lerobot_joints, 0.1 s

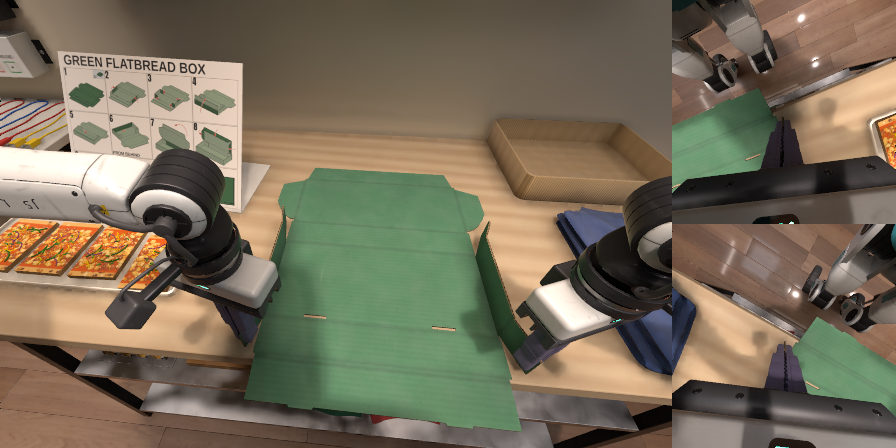R joints 92 65 -95 132 -92 86 -134, 335 -244 34, 0 0 -100, -36 93 0, 2. L joints 96 46 -100 129 -91 83 -112, 339 157 34, 1 0 -100, 26 97 0, 2. Torso joints 334. Base. Head 5 45. Camera 151 7 456, 70 6 -71, 9 -100 0
{"right_j1.pos": 91.6, "right_j2.pos": 64.6, "right_j3.pos": -95.5, "right_j4.pos": 131.5, "right_j5.pos": -91.9, "right_j6.pos": 86.5, "right_j7.pos": -134.3, "right_grip.pos": 2, "left_j1.pos": 96.4, "left_j2.pos": 45.6, "left_j3.pos": -100.4, "left_j4.pos": 128.8, "left_j5.pos": -90.5, "left_j6.pos": 82.8, "left_j7.pos": -112.1, "left_grip.pos": 2, "t1.pos": 334.3, "forward.pos": 0.0, "left.pos": 0.0, "turn_left.pos": 0.0, "pan.pos": 5.0, "tilt.pos": 45.1}

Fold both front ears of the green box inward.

{"right_j1.pos": 91.1, "right_j2.pos": 63.2, "right_j3.pos": -95.1, "right_j4.pos": 131.8, "right_j5.pos": -92.1, "right_j6.pos": 86.5, "right_j7.pos": -123.6, "right_grip.pos": 0, "left_j1.pos": 96.0, "left_j2.pos": 44.1, "left_j3.pos": -100.1, "left_j4.pos": 128.5, "left_j5.pos": -90.7, "left_j6.pos": 82.9, "left_j7.pos": -101.9, "left_grip.pos": 0, "t1.pos": 334.2, "forward.pos": 0.0, "left.pos": -0.1, "turn_left.pos": 0.0, "pan.pos": 5.1, "tilt.pos": 45.1}
